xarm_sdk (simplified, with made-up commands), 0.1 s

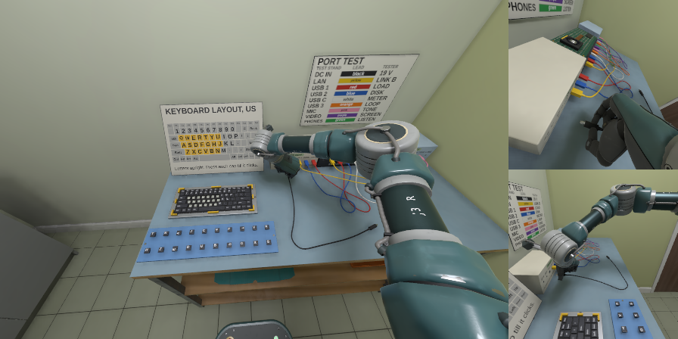R 624 -181 49, 20 -3 -98, -14 -99 1, 0, tips 16 35 106, 19 55 108, 6 45 62, -10 43 56, -22 42 50. Base. Head -4 45. Camera 136 -9 573, 70 -5 -71, -7 -100 0
arm.set_servo_cartesian([624.3, -181.0, 48.7, 179.7, -11.5, -8.0])
arm.set_gripper_position(3)
arm.move_thumb(16.4, 35.0, 105.9)
arm.move_index(18.6, 55.2, 107.7)
arm.move_middle(6.5, 45.4, 61.9)
arm.move_ring(-10.1, 43.3, 55.6)
arm.move_little(-22.0, 41.8, 50.3)
base.move(0.0, 0.0, 0.0)
head.move(-4.0, 45.0)

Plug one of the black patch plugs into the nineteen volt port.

arm.set_servo_cartesian([647.5, -181.7, 45.2, 179.2, -10.2, -11.2])
arm.set_gripper_position(0)
arm.move_thumb(18.4, 47.0, 100.4)
arm.move_index(20.6, 44.2, 101.7)
arm.move_middle(6.5, 44.7, 62.4)
arm.move_ring(-10.6, 43.6, 55.0)
arm.move_little(-21.4, 41.2, 51.0)
base.move(-0.1, 0.0, 0.0)
